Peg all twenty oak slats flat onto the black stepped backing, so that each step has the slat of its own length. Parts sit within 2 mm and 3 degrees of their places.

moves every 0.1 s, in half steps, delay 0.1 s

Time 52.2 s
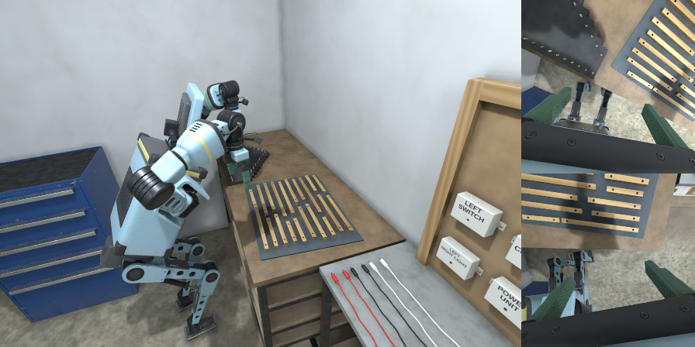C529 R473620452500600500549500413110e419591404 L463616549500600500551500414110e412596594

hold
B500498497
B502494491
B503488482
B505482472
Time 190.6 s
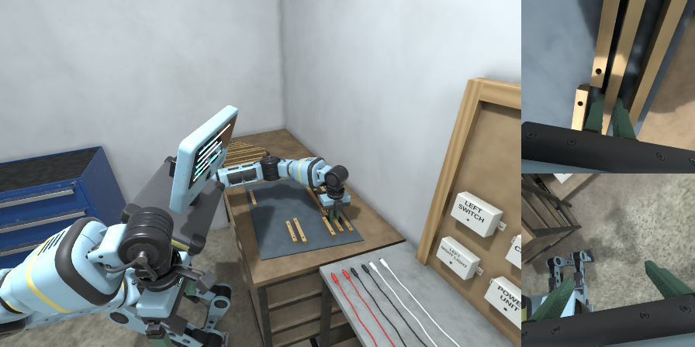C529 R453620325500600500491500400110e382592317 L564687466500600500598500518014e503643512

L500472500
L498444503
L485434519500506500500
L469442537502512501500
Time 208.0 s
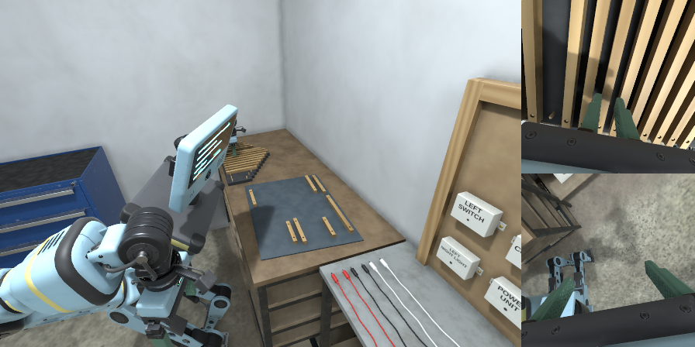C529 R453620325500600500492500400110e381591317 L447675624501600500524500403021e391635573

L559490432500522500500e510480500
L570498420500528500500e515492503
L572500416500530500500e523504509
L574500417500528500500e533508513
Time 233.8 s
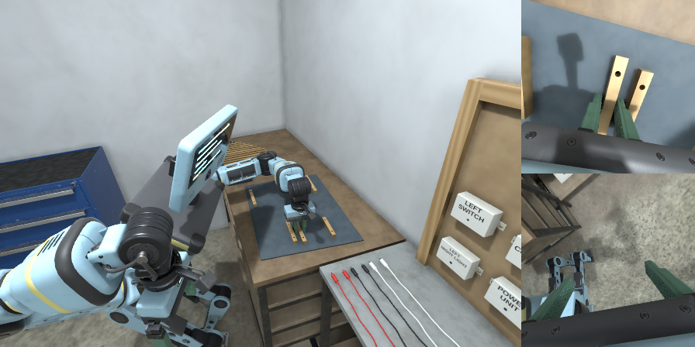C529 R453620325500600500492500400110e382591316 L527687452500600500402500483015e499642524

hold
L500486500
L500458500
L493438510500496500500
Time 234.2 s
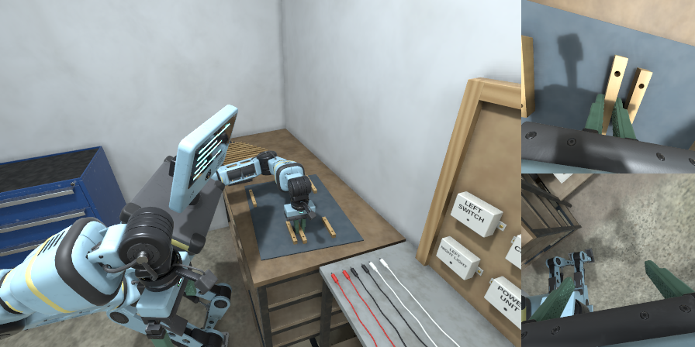C529 R454620325500600500492500400110e382591316 L527683452500600500402500482014e499641523

L481436531500488500500e486466527
L467454558500478500500e475472553
L456480581500468500500e463488579
L447496595499462502500
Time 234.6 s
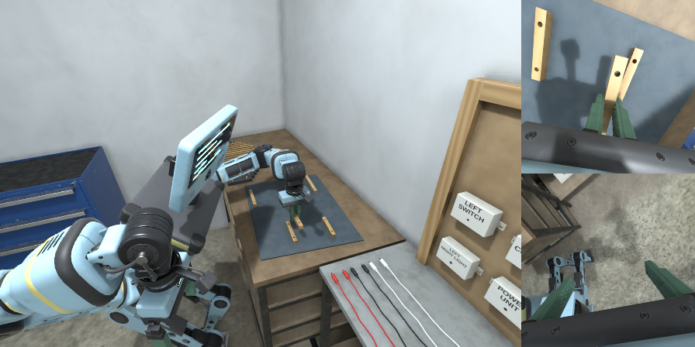C529 R453620325500600500491500400110e382591316 L522674461500600500404500471014e496636529

L443500599499462502500
L446500599502462501500
L450502601502460501500
L456502603502460501500
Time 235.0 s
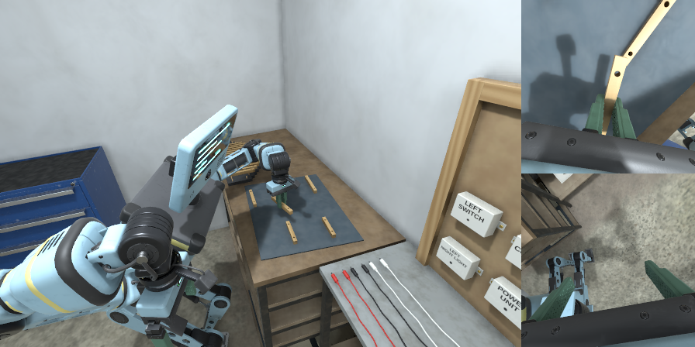C529 R453620325500600500491500400110e382591316 L510673482500600500417500445014e484637549

L461500606501460503500
L467500608499460502500e402508571
L473500610500462500500
L474500608502462501500
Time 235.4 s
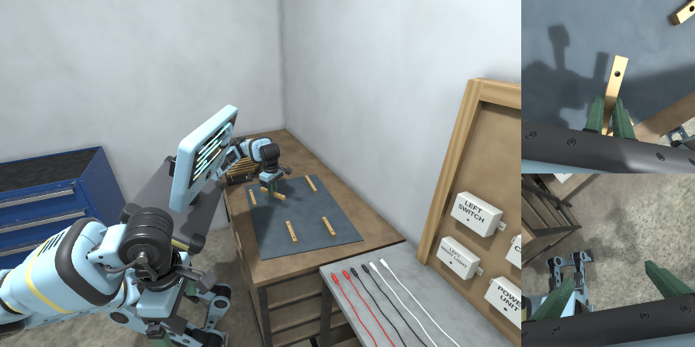C529 R454620325500600500491500400110e382591316 L502674505500600499437499422014e465640567

L472500607502460501500
L468500607502460501500
L460500604500462500500
L452500601500462500500
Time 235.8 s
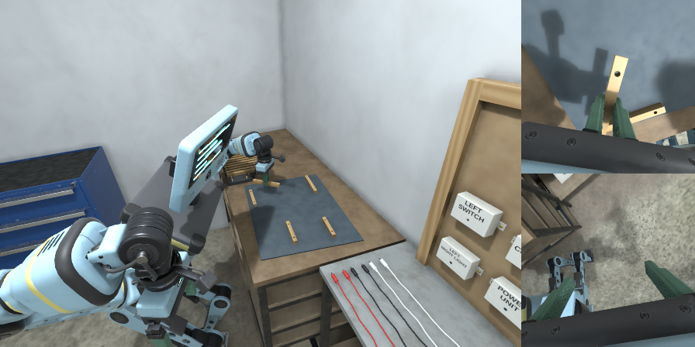C529 R454620325500600500491500400110e382592316 L495674529500600499462499407014e443643576

L444500595503462499500
L438500591502460501500
L431500586500460500500
L423500580500462500500
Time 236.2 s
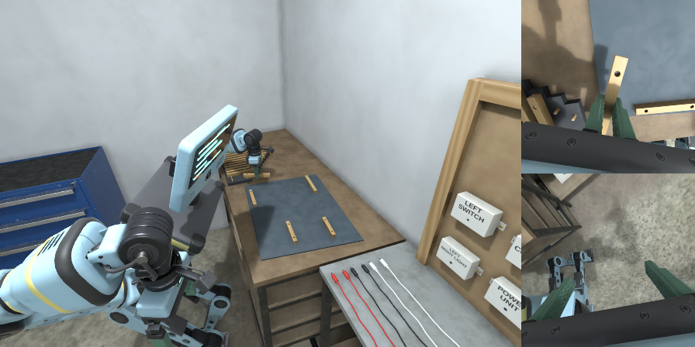C529 R454620325500600500492500400110e382592316 L480674551500600499495499400014e414648579

L417500574502462501500e382490481
L421504565502464501500e386468472
L432508553502470501500e399456467
L452512535500480500500e433464471
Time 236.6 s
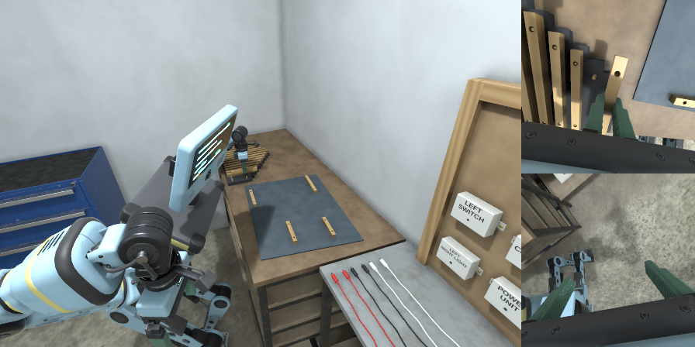C529 R453620325500600500492500400110e382591316 L463675565500600500521500402014e390643574

L475514519500488500500e458476480
L490514508e481486489
hold
hold
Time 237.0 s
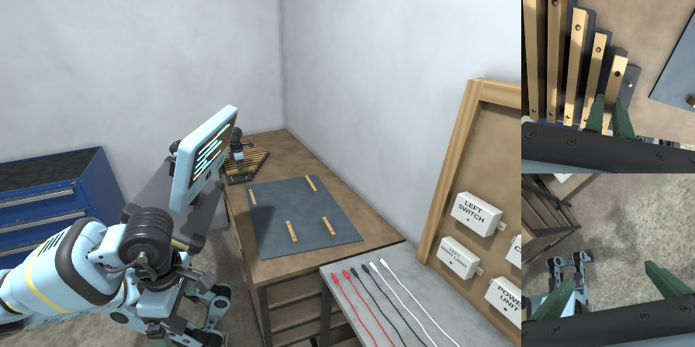C529 R454620325500600500491500400110e382592316 L459677568500600500526500403014e385640571

hold
L500508500
L500514500e495488497
L500516500e496482495
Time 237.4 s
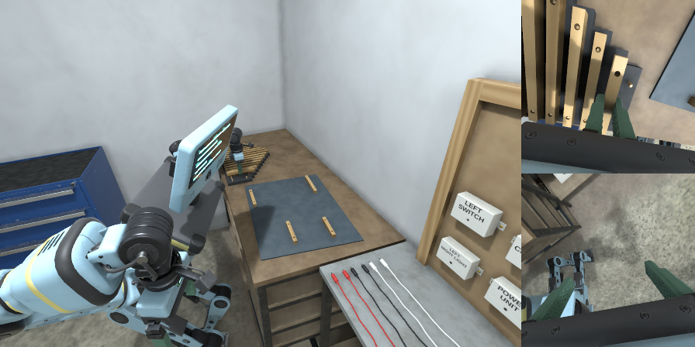C529 R453620325500600500492500400110e382592316 L459678568500600500526500403014e384640571

L500518500e492484494
L500522500
L500524500
L500516500
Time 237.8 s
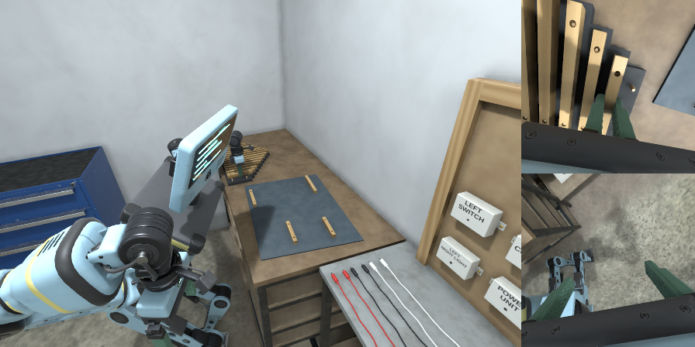C529 R453620325500600500492500400110e382591316 L459683568500600500526500403014e383637570

hold
hold
L500500500500500500510
L500500500500500500507
hold
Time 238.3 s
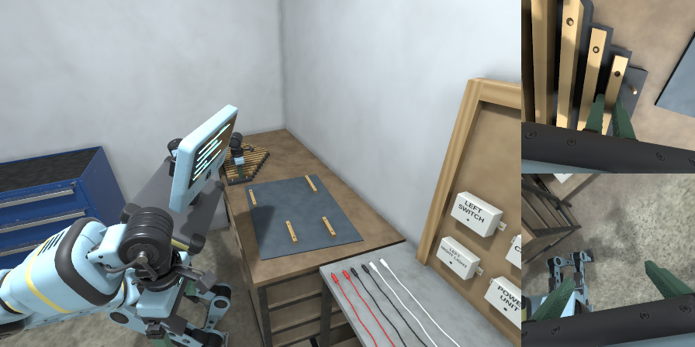C529 R453620325500600500492500400110e382591316 L459684568500600500526500403018e383637570

hold
L500496500
L500472500
L504448498
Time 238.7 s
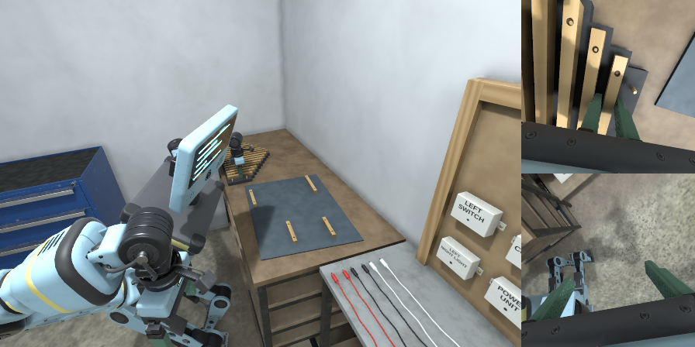C529 R453620325500600500492500400110e382591316 L459683568500600500526500403021e383637570

L519450486500508500500e526478508
L539468471500518500500e545478516
L562486453500528500500
L578496440500534500500
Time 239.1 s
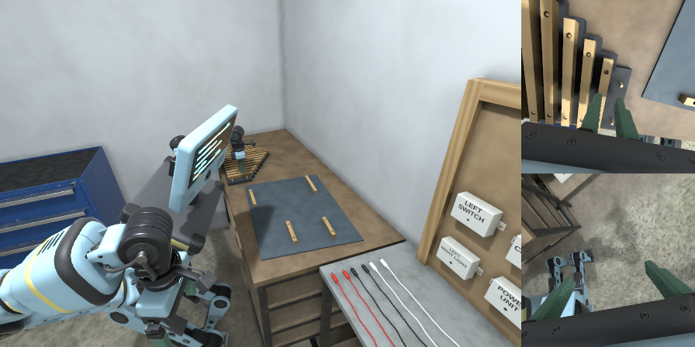C529 R453620325500600500492500400110e382591316 L464674565500600500520500402021e388633572

L583500429500538500500
L579500424500540500500
L572500416500540500500
L566500412500538500500
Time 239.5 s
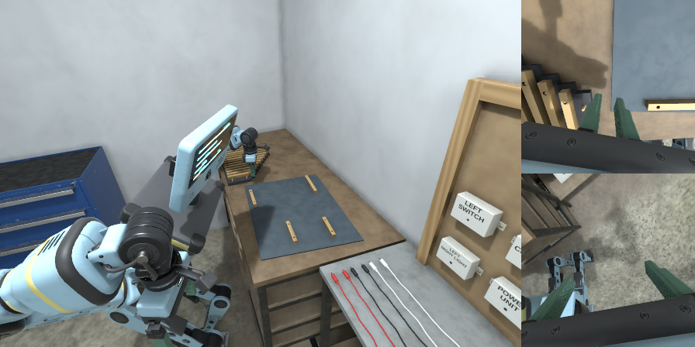C529 R454620325500600500492500400110e382591316 L481673550500600500492500400021e412637578

L559502407500538500500
L554500404500540500500
L545500400500540500500e626536468
L536500396498538499500e613520459
